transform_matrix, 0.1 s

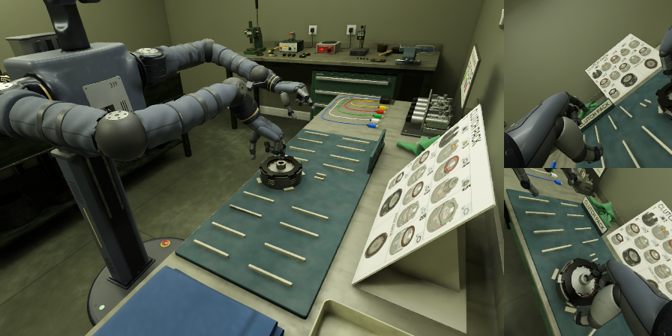R 533 162 96, -10 -4 -99, 88 46 -11, 45, tips 15 7 124, 15 89 125, 6 44 74, -10 40 66, -21 39 59. L 563 405 153, 56 -12 -82, -80 17 -57, 47, tips 15 -4 123, 15 -89 124, 6 -44 74, -10 -40 66, -22 -39 60. Base. Camera 856 -522 513, -41 75 -52, 89 45 -6
right matrix: -0.465 0.879 -0.102 0.533 0.885 0.464 -0.042 0.162 0.010 -0.110 -0.994 0.096; gripper: 0.045; thumb: 0.015 0.007 0.124; index: 0.015 0.089 0.125; middle: 0.006 0.044 0.074; ring: -0.010 0.040 0.066; little: -0.021 0.039 0.059
left matrix: -0.212 -0.802 0.558 0.563 -0.977 0.175 -0.120 0.405 -0.001 -0.571 -0.821 0.153; gripper: 0.047; thumb: 0.015 -0.004 0.123; index: 0.015 -0.089 0.124; middle: 0.006 -0.044 0.074; ring: -0.010 -0.040 0.066; little: -0.022 -0.039 0.060
base: 0.000 0.000 0.000

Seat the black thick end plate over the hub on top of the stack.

right matrix: -0.465 0.882 -0.078 0.539 0.885 0.464 -0.039 0.165 0.001 -0.088 -0.996 0.095; gripper: 0.033; thumb: 0.015 0.015 0.124; index: 0.015 0.077 0.125; middle: 0.006 0.043 0.073; ring: -0.010 0.040 0.065
left little: -0.021 -0.039 0.060
